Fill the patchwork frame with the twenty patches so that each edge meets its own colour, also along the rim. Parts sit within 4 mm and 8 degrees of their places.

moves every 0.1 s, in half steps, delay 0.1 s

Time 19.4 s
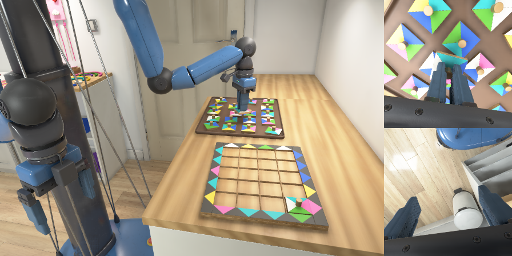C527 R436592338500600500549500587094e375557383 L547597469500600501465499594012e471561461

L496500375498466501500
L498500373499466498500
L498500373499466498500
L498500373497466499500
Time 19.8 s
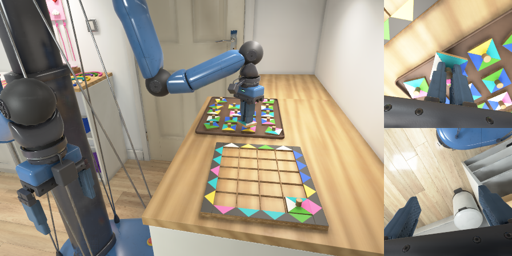C527 R436592338500600500549500587094e375557383 L546597441500600501442499581012e471561455

L498500373498466501500
L498500373498466501500
L498500373497466499500
L497500372497464499500
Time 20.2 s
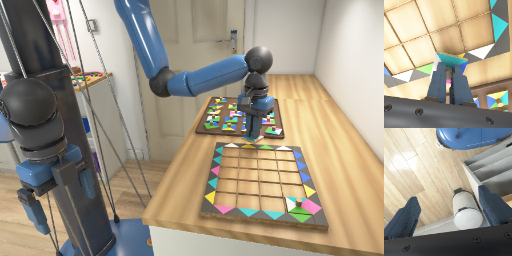C527 R436592338500600500549500587094e375557383 L546597413499600501423499563012e477559447

L497498372500464500500
L498498373500466500500
L499498375497468499500
L498498381497468499500
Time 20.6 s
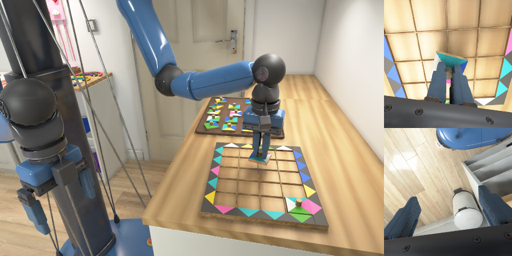C527 R436592338500600500549500587094e375557383 L545597385499600501408499540012e484553434

L497500391498470501500
L498504411498476501500
L499510432499482498500
L502522454499488498500
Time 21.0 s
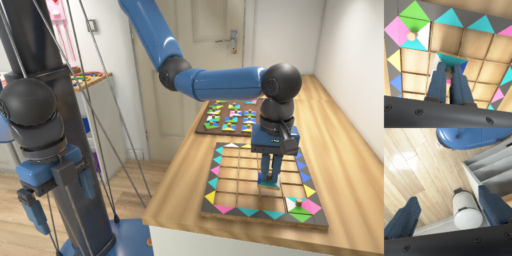C527 R436592338500600500549500587094e375557383 L544598362499600501402499519012e490545419

L502532473499492498500
L500522488
hold
L501500502
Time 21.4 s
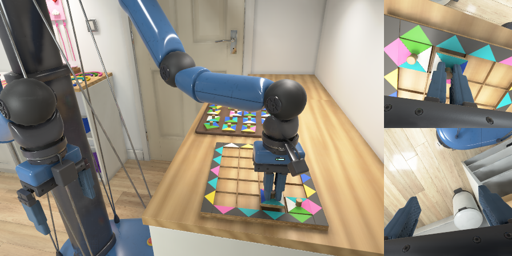C527 R436592338500600500549500587094e375557383 L543603355500600501401500512012e491541414

hold
hold
hold
L502506499
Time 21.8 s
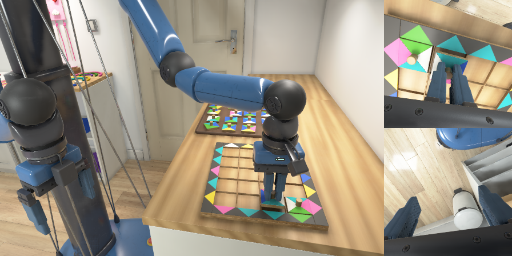C527 R436592338500600500549500587094e375557383 L544603355500600500401500513012e491541415

L501510497500498500500
L501508497
L500504496
L501504497
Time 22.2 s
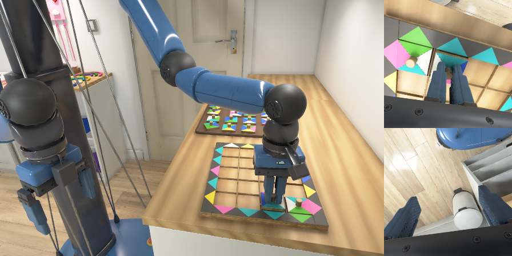C527 R436592338500600500549500587094e375557383 L544605354500600500401500512012e491541414

L500506500
L500506500
L500504500498500501521
hold
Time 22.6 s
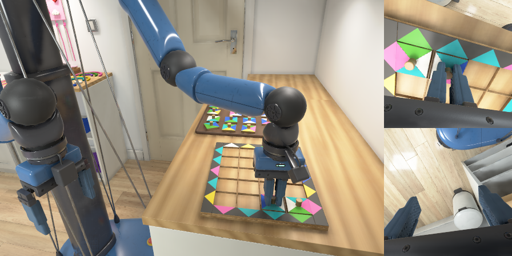C527 R436592338500600500549500587094e375557383 L544606354500600500401500512012e492540414

L500500500500500500500
hold
hold
hold
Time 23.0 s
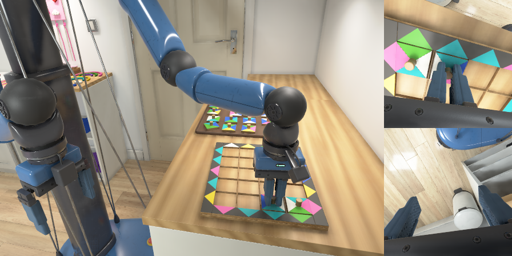C527 R436592338500600500549500587094e375557383 L544606354500600500401500512012e492540414

hold
hold
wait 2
L500498500
L500484500
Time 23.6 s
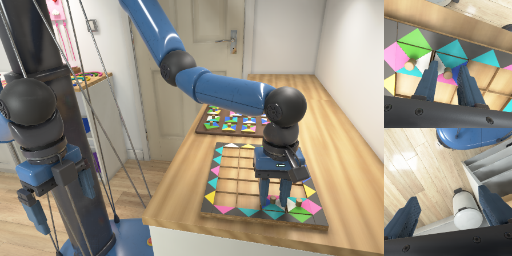C527 R436592338500600500549500587094e375557383 L544606354500600500401500512033e492540414

L499468503
L499464513
L500470526
L499480548
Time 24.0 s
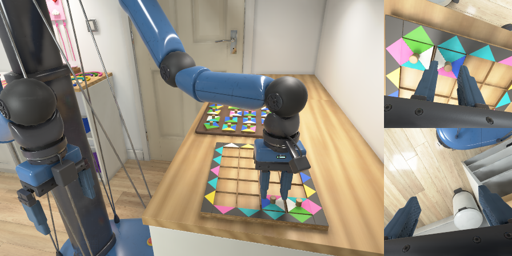C527 R436592338500600500549500587094e375557383 L544601355500600500401500512033e491542415

L501488568
L501496592
L500500609
L501500618
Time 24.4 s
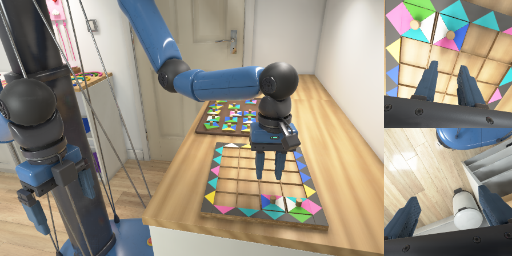C527 R436592338500600500549500587094e375557383 L544598370500600500401500512033e487549425

L501500622
L500502623
L501502622
L502500624
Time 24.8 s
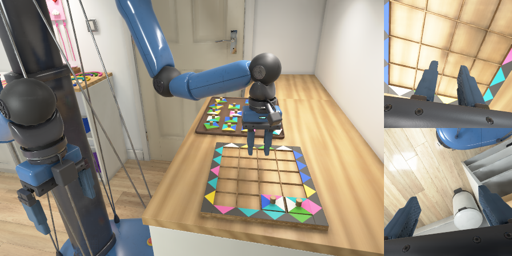C527 R436592338500600500549500587094e375557383 L544598396500600499401500512033e480557440

L501500625
L501502625
L502502624
L502500624
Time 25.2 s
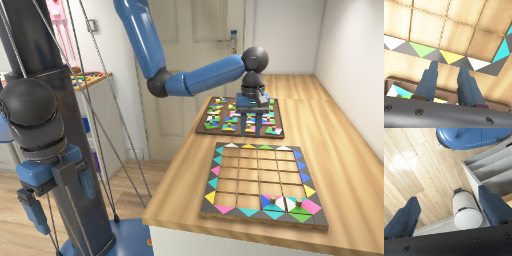C527 R436592338500600500549500587094e375557383 L544598424500600499401500512033e473560451

L502500624
L502500624
L502502624
L502500624
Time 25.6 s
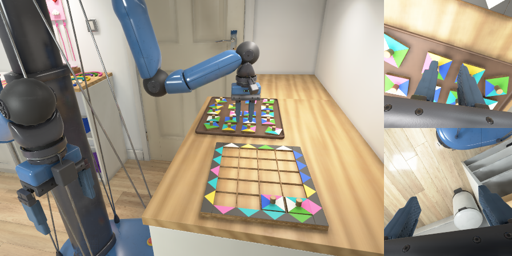C527 R436592338500600500549500587094e375557383 L545598451499600499401499512033e469561458

L504500625
L505500624502502499500
L504500623
L503500617
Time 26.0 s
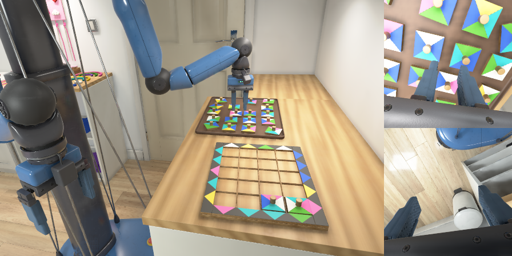C527 R436592338500600500549500587094e375557383 L545598479500600499401500512033e470561463

L503500609
L502504589
L502508567
L503516546
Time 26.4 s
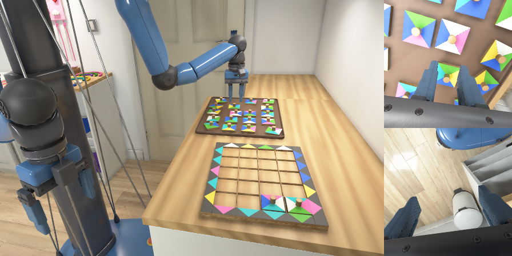C527 R436592338500600500549500587094e375557383 L545598502500600499401500512033e475559470

L502522525
L502514511
hold
hold
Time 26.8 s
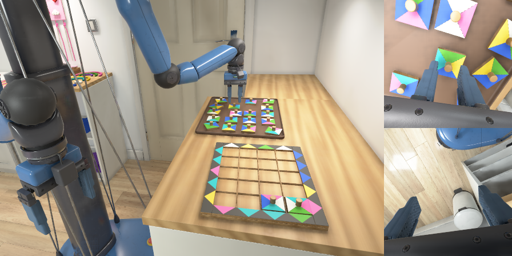C527 R436592338500600500549500587094e375557383 L545602509500600500401500513033e477559472

hold
L498516501
L497530499
L497526499
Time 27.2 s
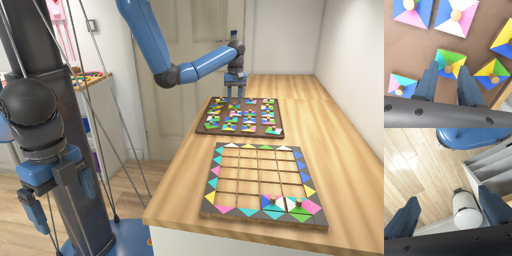C527 R436592338500600500549500587094e375557383 L545604509500600500401500512033e476559472

L500516500500500500473
L500508500
hold
hold
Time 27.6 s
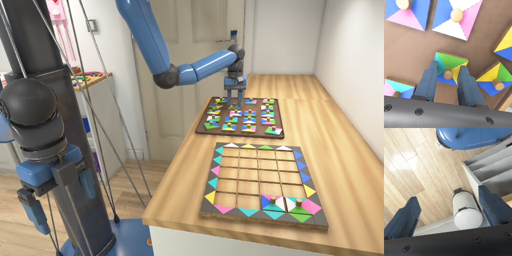C527 R436592338500600500549500587094e375557383 L545607509500600500401500512033e476559472

hold
hold
L500496500
L500480500
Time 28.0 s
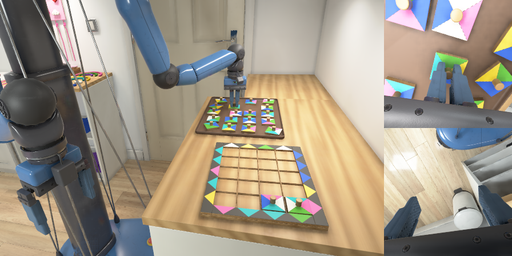C527 R436592338500600500549500587094e375557383 L545607509500600500401500512012e476559471

L499462498
L498458489500504500500
L498464475500508500500
L496476453501514502500
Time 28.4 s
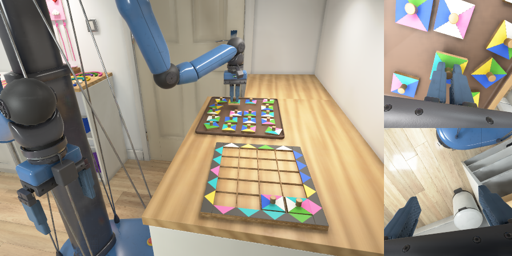C527 R436592338500600500549500587094e375557383 L545600507500600500401500514012e476559472

L492486432501520502500
L491492411500526500500
L490498395497530499500
L489500386498532501500
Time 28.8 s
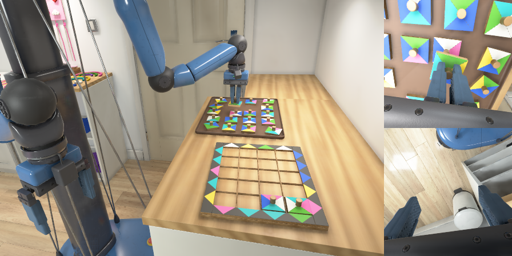C527 R436592338500600500549500587094e375557383 L544597490500600501405499531012e472560466

L489500382500534500500
L488500380498536501500
L488500380498536501500
L490500379497534499500
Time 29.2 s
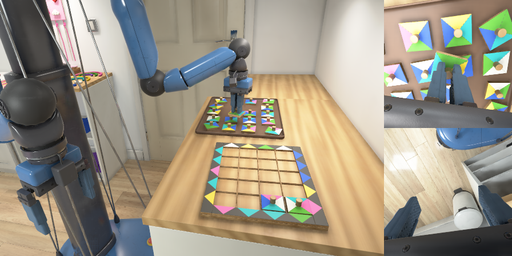C527 R436592338500600500549500587094e375557383 L541597464499600501417499555012e466562460

L490500379497534499500
L488500380498536501500
L490500379498536501500
L490500379498536501500
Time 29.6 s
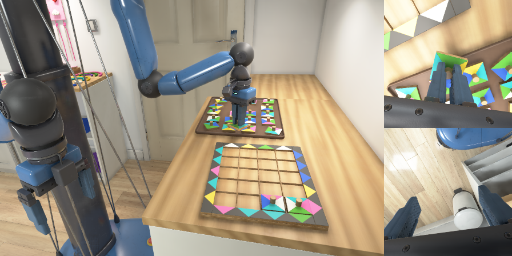C527 R436592338500600500549500587094e375557383 L538597437500600501435499576012e464562456

L490500379497536499500
L491500378497536499500
L490500376498534501500
L489498377500534500500
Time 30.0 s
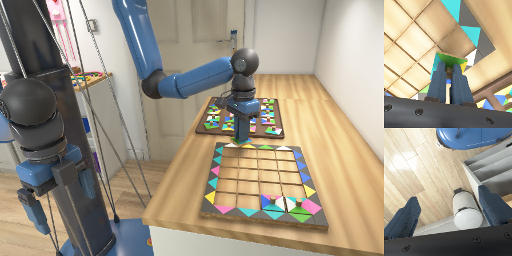C527 R436592338500600500549500587094e375557383 L536597410500600501458499591012e469561450

L490498379499536498500
L491500378498536501500
L491500378498536501500
L491498385497534499500
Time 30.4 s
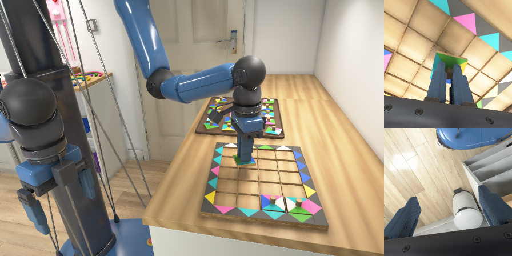C527 R436592338500600500549500587094e375557383 L533597383500600501484499599012e476557438

L493498396497530499500
L493504414498524501500
L496510434498518501500
L498524456499512498500
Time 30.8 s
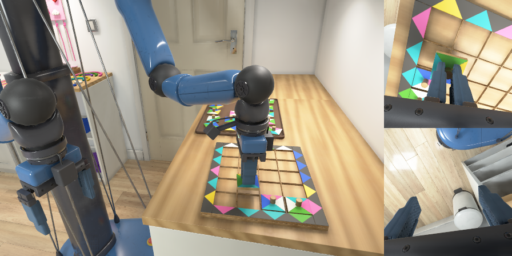C527 R436592338500600500549500587094e375557383 L531598362500600501505499600012e481551424

L498532475499508498500
L498522489
hold
L501500502
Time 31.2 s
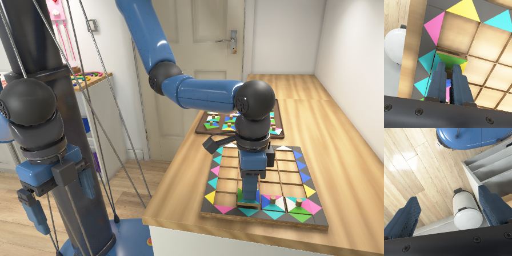C527 R436592338500600500549500587094e375557383 L531603357500600501510499599012e482549420

hold
hold
hold
L500506500
L502512499500502500500
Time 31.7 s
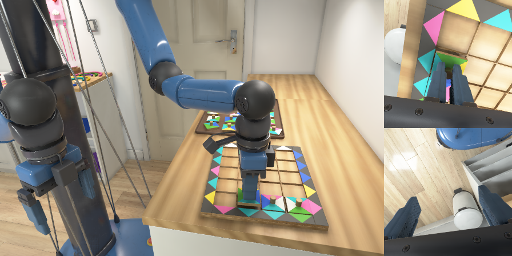C527 R436592338500600500549500587094e375557383 L531603357500600500510499599012e482549420

L501508497
L501504497
L499506498
L498508501
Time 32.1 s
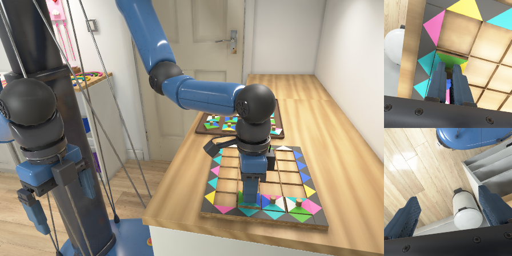C527 R436592338500600500549500587094e375557383 L531605357500600500511499599012e482548420

hold
L500502500500500500521
hold
hold
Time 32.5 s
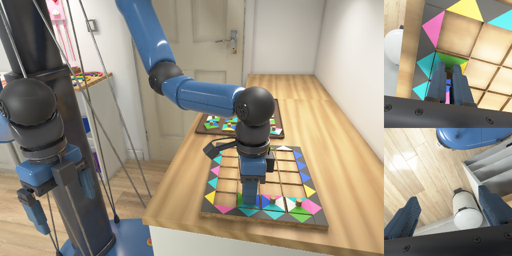C527 R436592338500600500549500587094e375557383 L531606357500600501511499599012e482548420

L500500500
hold
hold
L500498500
L500484500
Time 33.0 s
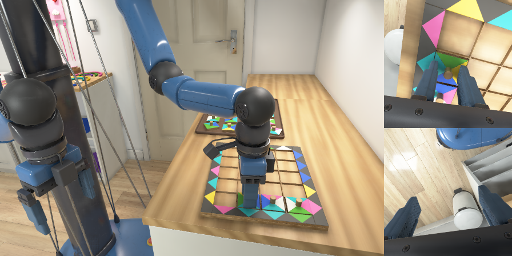C527 R436592338500600500549500587094e375557383 L531606356500600500511499599033e482548420

L501468502
L503464512
L504470526
L507480545
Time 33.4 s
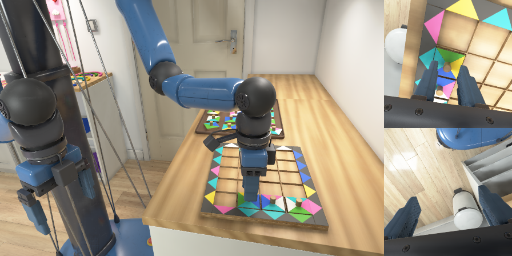C527 R436592338500600500549500587094e375557383 L531601358501600500511500599033e482549420

L513488565
L518494588
L520498603501498502500
L523502611
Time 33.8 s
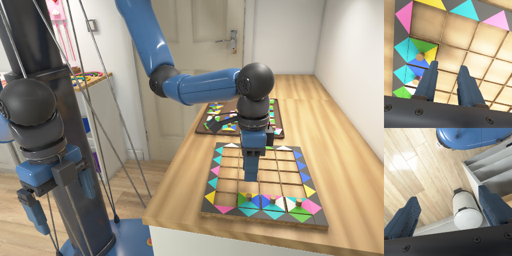C527 R436592338500600500549500587094e375557383 L534598372501600500511500599033e480553429

L523502615500498500500
L523500618
L524500617502498499500
L524500617
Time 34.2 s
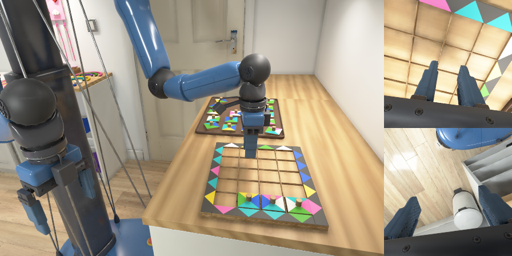C527 R436592338500600500549500587094e375557383 L539598397500600500510500600033e476558442

L524500617
L524500617
L523500615500498500500
L523500611
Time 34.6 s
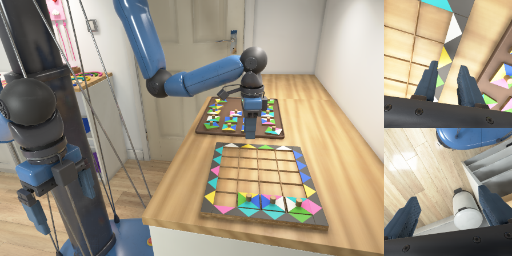C527 R436592338500600500549500587094e375557383 L544598424500600500509500600033e472560451

L521500600503498501500
L516504582
L515508564
L510516541
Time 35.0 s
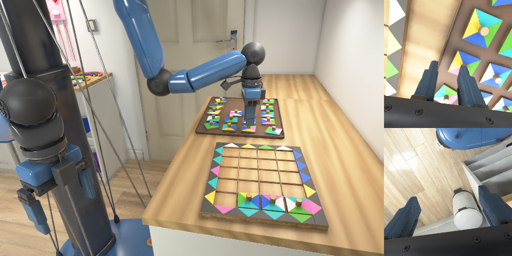C527 R436592338500600500549500587094e375557383 L549598446500600500507500600033e473561456

L505522523
L502516511
hold
hold
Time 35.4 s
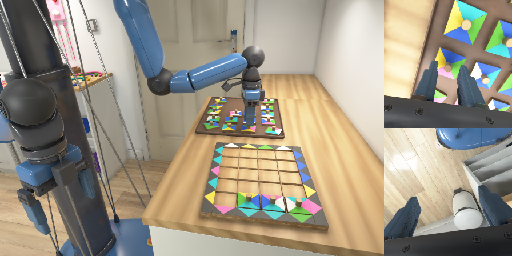C527 R436592338500600500549500587094e375557383 L550602452500600501508500600033e472561458

hold
L502514499
L500530500
L498528501
L500516500499500498473
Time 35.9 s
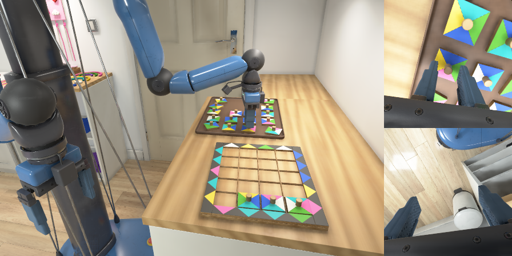C527 R436592338500600500549500587094e375557383 L550605452500600501507499600033e472561458

hold
L500500500
hold
hold
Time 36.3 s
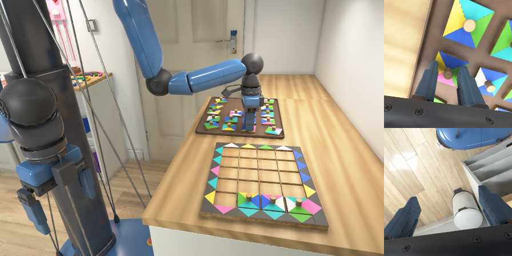C527 R436592338500600500549500587094e375557383 L550607452500600500507500600027e471561458

hold
L500496500
L500480500
L499462498
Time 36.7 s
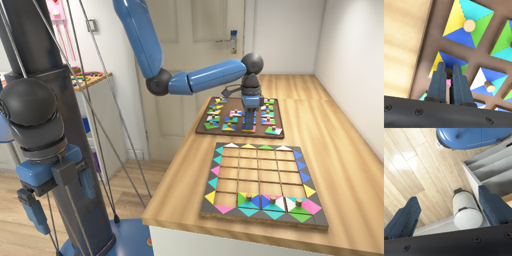C527 R436592338500600500549500587094e375557383 L550607452500600500508500600012e471561458

L495458489500504500500
L492464477501510502500
L487476456501520502500
L478486436500530500500
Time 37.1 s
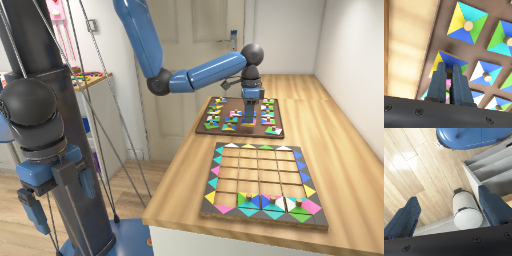C527 R436592338500600500549500587094e375557383 L549599449500600501511499599012e472561457

L468494416500540500500
L464496402500546500500
L462498391498550501500
L460500388498552501500
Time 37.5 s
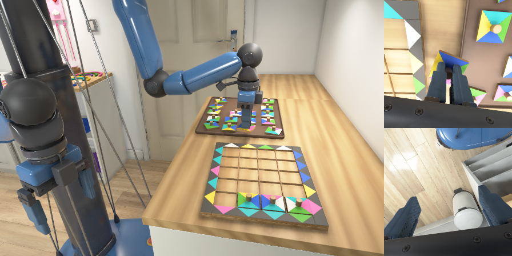C527 R436592338500600500549500587094e375557383 L543597432501600501539498592012e470561454

L461502385498552501500
L461502385498552501500
L461500385498552501500
L461500385498552501500
